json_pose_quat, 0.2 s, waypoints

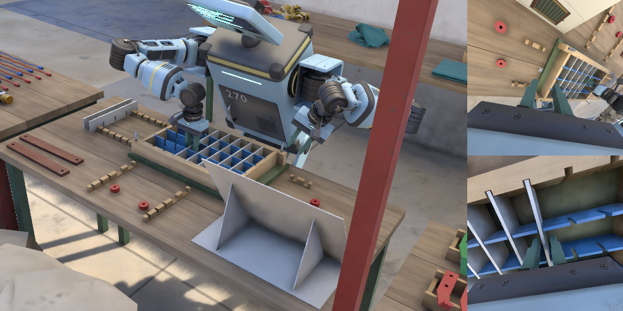R 354 -69 39, -1 0 -100, -1 -100 0, 21. L 369 347 208, 0 -43 -90, 19 -88 43, 30. Base. Camera 1591 933 960, -72 -47 -51, -58 81 5
{"right": {"position": [0.354, -0.069, 0.039], "rotation": [0.000, 1.000, -0.003, -0.003], "gripper": 0.021}, "left": {"position": [0.369, 0.347, 0.208], "rotation": [0.222, 0.970, 0.095, -0.021], "gripper": 0.030}, "base": [0.000, 0.000, 0.000]}

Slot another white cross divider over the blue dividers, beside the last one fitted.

{"right": {"position": [0.354, -0.071, 0.057], "rotation": [-0.002, 1.000, 0.000, 0.000]}, "left": {"position": [0.370, 0.347, 0.209], "rotation": [0.221, 0.971, 0.093, -0.022]}}
